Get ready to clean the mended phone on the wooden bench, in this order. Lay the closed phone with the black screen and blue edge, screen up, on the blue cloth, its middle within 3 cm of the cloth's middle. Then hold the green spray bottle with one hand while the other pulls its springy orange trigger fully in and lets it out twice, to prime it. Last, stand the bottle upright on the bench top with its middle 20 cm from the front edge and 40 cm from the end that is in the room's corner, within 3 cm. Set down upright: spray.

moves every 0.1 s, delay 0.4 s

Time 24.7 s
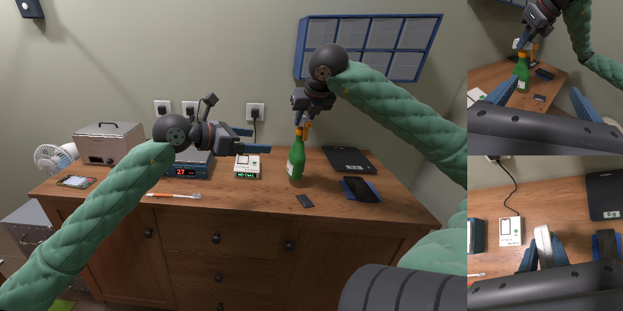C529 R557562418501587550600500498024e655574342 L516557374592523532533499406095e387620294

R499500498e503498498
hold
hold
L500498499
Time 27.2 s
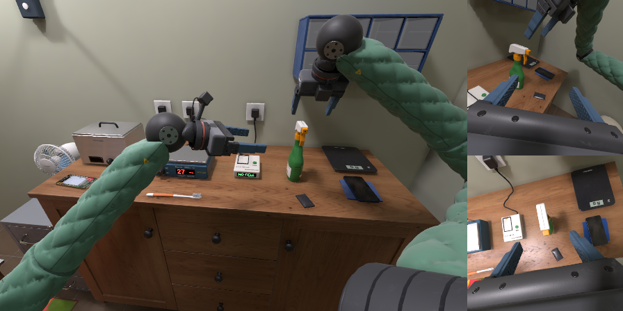C529 R557547401504587550600500491088e654569345 L515557374592523532533499406095e386620294

hold
hold
hold
hold
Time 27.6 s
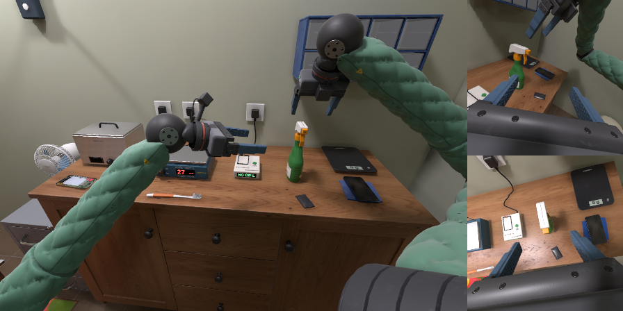C529 R557547401504587550600500491091e654569345 L515557374592523532533499406095e386620293

hold
hold
hold
hold
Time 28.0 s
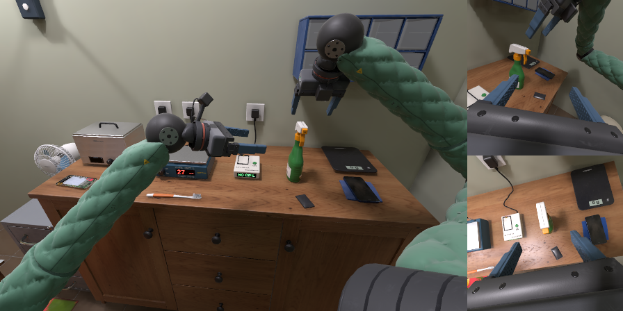C529 R557547401504587549600500491091e654570345 L515557374592523532533499406095e386620293

hold
hold
hold
hold
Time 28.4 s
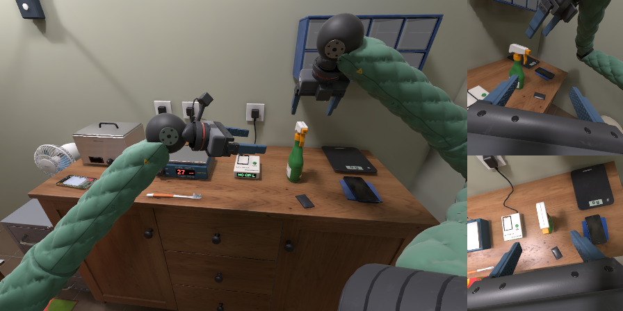C529 R557547401504587549600500491091e654570345 L515557374592523532533499406095e386620293

done
